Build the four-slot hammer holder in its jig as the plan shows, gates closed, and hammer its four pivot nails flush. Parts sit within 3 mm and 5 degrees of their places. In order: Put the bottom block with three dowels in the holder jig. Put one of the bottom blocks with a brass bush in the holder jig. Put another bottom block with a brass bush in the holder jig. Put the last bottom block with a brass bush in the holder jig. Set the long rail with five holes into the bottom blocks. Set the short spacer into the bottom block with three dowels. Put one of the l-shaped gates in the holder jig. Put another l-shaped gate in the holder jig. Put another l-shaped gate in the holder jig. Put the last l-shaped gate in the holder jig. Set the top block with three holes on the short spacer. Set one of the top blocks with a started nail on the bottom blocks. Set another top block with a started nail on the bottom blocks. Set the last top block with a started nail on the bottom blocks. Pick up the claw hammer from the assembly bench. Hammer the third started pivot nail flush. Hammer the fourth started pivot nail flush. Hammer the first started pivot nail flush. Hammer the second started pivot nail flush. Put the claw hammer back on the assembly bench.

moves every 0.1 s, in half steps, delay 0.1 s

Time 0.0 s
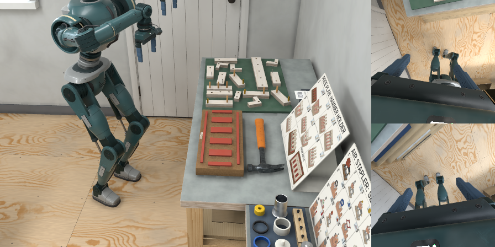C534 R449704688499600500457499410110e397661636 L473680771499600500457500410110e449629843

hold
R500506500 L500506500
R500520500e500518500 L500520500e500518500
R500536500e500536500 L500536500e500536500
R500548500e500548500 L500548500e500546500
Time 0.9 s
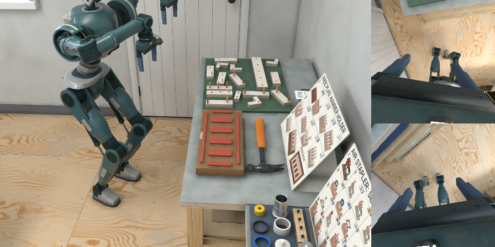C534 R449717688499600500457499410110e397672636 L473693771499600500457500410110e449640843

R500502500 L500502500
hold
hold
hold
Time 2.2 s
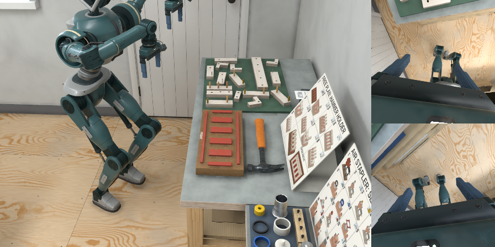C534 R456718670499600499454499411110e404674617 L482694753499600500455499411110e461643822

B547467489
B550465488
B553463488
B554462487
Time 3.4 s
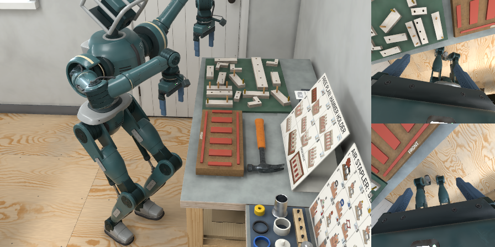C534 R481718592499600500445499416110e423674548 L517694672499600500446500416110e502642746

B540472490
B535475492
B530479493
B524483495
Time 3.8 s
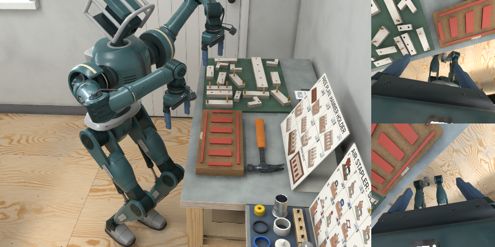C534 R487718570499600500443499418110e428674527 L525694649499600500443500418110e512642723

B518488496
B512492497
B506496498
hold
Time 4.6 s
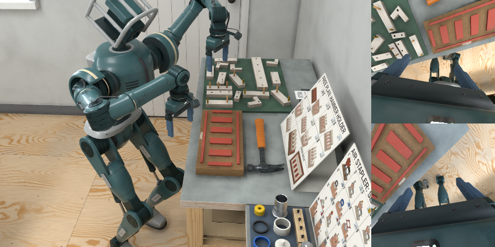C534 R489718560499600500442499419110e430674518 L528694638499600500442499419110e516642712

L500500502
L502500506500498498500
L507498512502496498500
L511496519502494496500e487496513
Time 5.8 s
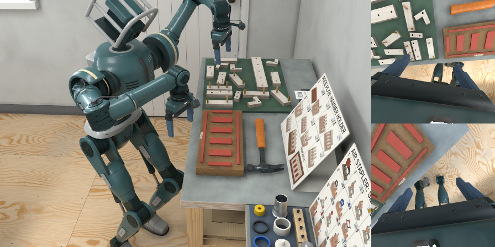C534 R489718560499600500442499419110e430674517 L536692656508600504460507409110e507643725

L514504575502478494500e461520546
L510508576502478496500e463526546
L504514576500480498500e463532546
L500520572500480500500e465536546
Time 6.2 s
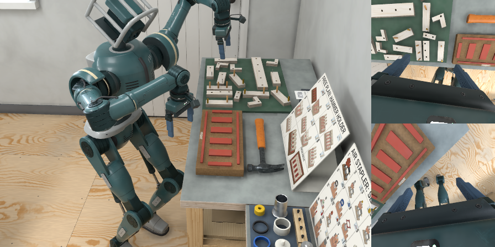C534 R489718560499600500442499419110e430674517 L539693674512599507477510403110e497650737

L498524568500482500500e468540542
L495528562498484502500
L493532554496486502500
L491536547496488504500e480550533
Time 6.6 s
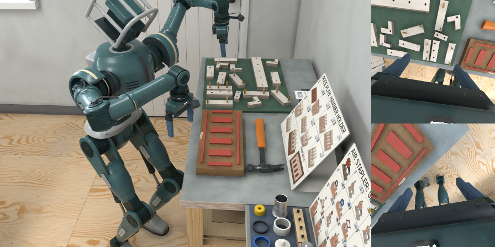C534 R489718560499600500442499419110e430674517 L539698686510599506488508401110e492657744

L490538539498490504500e488552529
L490540531498492506500e491554527
L489540525496494506500e493552520
L489538517e497550516
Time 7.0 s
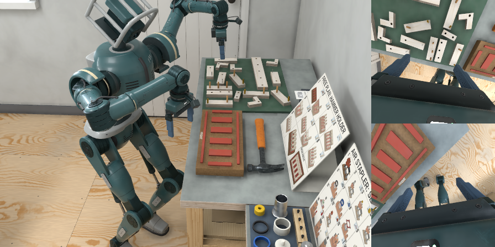C534 R489718560499600500442499419110e430674517 L537706695507600504495504400110e488668750

L491536511498500504500e501548514
L492534504498500506500e507542510
L494532502498500504500e508540506
L494528500498502504500e506536506
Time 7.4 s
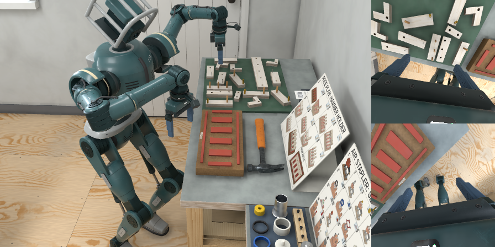C534 R489718560499600500442499419110e430674517 L535714698503600502496502400110e488678753

L494524498e506532504
L496520494498504502500e508528502
L498516494e508522500
L498512496500502502500e508516500
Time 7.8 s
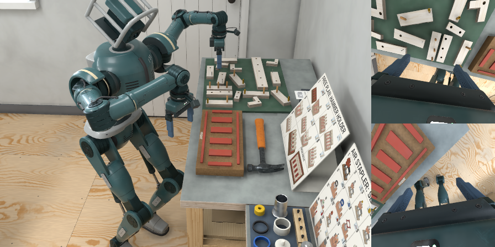C534 R489718560499600500442499419110e430674517 L534719697501600500494500400110e490685754

L496510498e504510500
L498506498500502500500e504506498
L500502498500502500500e504508500
Le504506500
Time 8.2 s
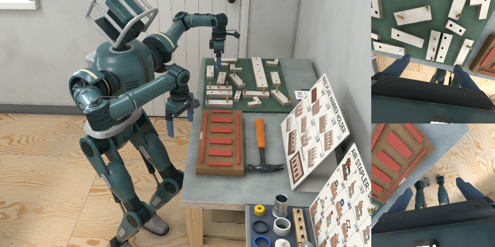C534 R489718560499600500442499419110e430674517 L533721697500600500493500400110e491688754

hold
hold
hold
R494500494 L500510500500500500460
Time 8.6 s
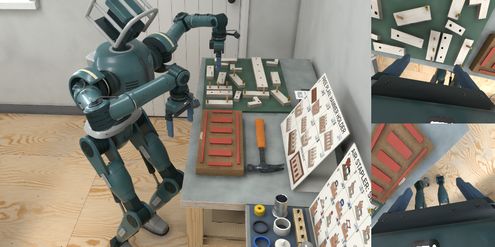C534 R489718560499600500442499419110e430674517 L533721697500600500493500400110e491688754

R483500487 L500520500500500500460
R468500474 L498538500500500500460
R456500460 L500554500500500500460
R443500449 L500562502500500500460
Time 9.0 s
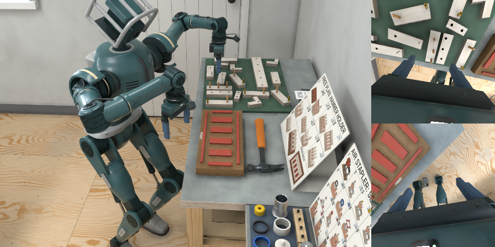C534 R485718556499600500442499419110e425675516 L533727697500600500493500400082e490688754

R433500442 L500558500500500500465
R428500438 L500544500
R428500438 L500528500
R428500438e406512495
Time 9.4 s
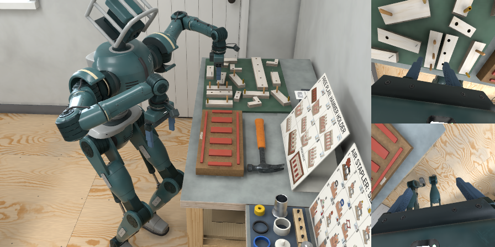C534 R470718544500600500442500419110e408679511 L533738697500600500493500400046e487686755

R428500438 L500504500
R428498438
R428500438
R437500445
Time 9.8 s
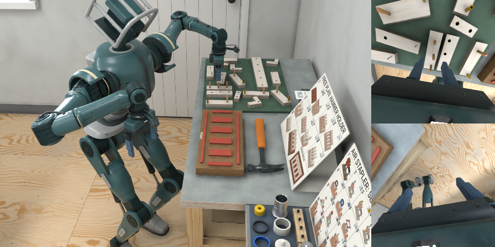C534 R455718531500600500442500419110e388683511 L533739697500600500493500400043e487686755

R447500455
R464500468
R479500481
R489500491
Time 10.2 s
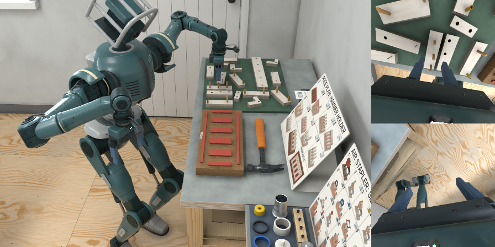C534 R444718522499600500442500419110e375687514 L533739697500600500493500400043e487686755

hold
hold
hold
L506500502500500500460
L514502501500498500460
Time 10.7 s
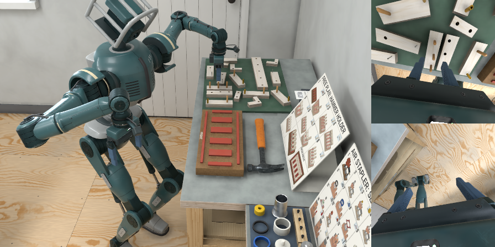C534 R444718522499600500442500419110e374687515 L534739697500600500493500400039e487686755

L522508503500498500461
L524516505498498502500
L516526503
L508534500
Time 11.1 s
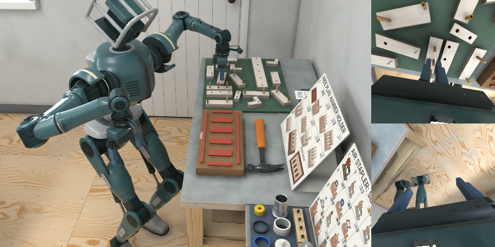C534 R444718522499600500442500419110e374687515 L538742697499600499494499400008e489686754

L502538500
L500536500
L498528500
L500520500e502506500
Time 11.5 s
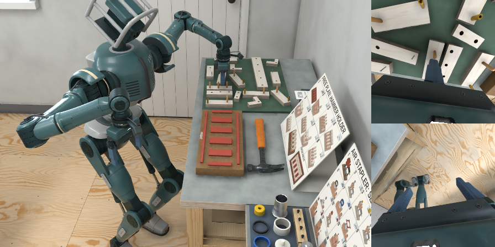C534 R444718522499600500442500419110e374687515 L538749697499600499494499400000e491686754

L500510500
hold
R500500500 L500500500
hold
hold
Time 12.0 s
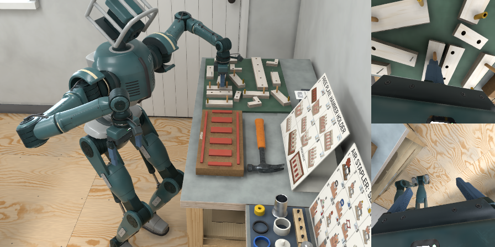C534 R444718522499600500442500419110e374687515 L538751697499600499494499400000e491687754

L500504500
L500508500
L500512500
L500512500
L500512500
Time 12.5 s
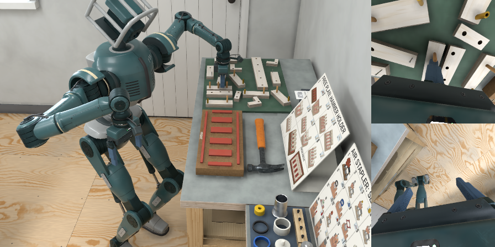C534 R444718522499600500442500419110e374687515 L538753697499600499494499400000e491686754

L500510500
L500500500
hold
hold
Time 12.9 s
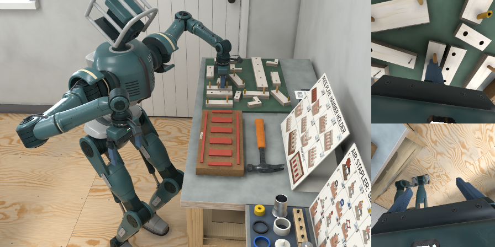C534 R444718522499600500442500419110e374687515 L538754697499600499494499400000e491686754

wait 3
L500502500
L500504500
L498506504
L496506506
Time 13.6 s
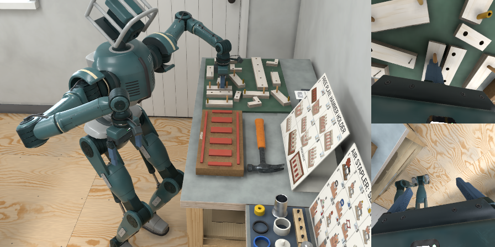C534 R444718522499600500442500419110e374687515 L538754697499600499494499400000e491686754

L493506510
L489506517
L489506517
L489506517
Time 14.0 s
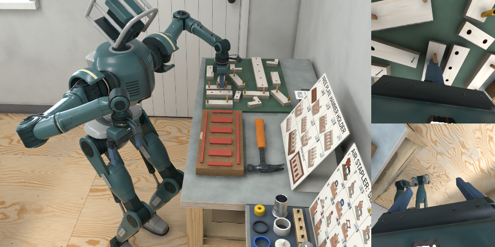C534 R444718522499600500442500419110e374687515 L537754699500600499494499400000e489686754

L491506517
L491504515
L495498510
L496490506502500500540
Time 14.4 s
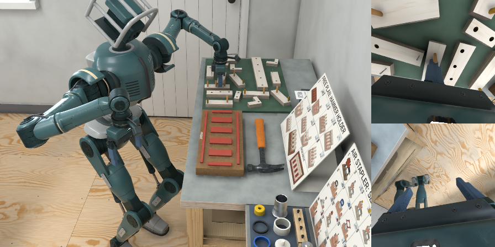C534 R444718522499600500442500419110e374687515 L535753702499600499495499400000e485685755

L500474502502500500540
L500460500500500500540
L502442498500500500540
L502434498500500500533e498508502
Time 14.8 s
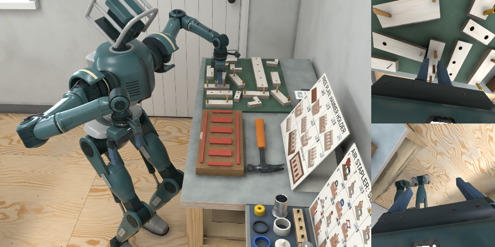C534 R444718522499600500442500419110e374687515 L535747702499600499495499400026e484684756

L500454498
L500482498
hold
hold
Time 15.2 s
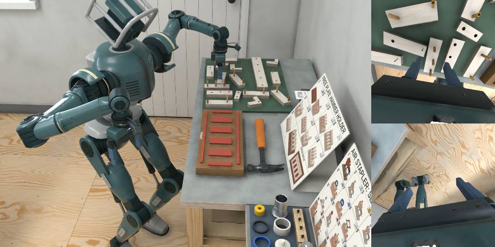C534 R444718522499600500442500419110e374687515 L535739702499600499494499400054e484685756

L492500502
L484500503
L470500502
L462502502
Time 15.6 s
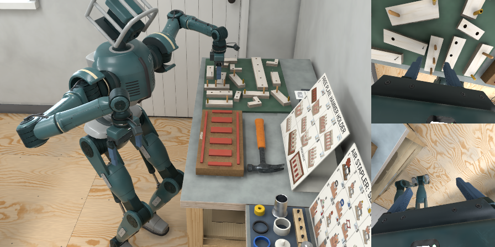C534 R444718522499600500442500419110e374687515 L533739702499600499494499400054e482685756

L466502502
L476500501
hold
hold
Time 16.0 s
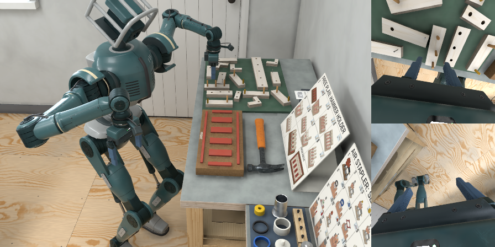C534 R444718522499600500442500419110e374687515 L527739702499600499494499400054e476684757

L500500500
hold
L500502500
L500510500
L498520500
L498536500
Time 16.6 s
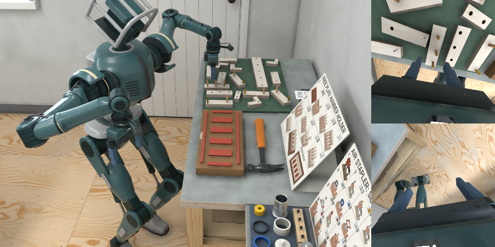C534 R444718522499600500442500419110e374687515 L527740702499600499494499400054e476684757

L500550500e504502500
L500554498e506504502
L500550498
L500538500
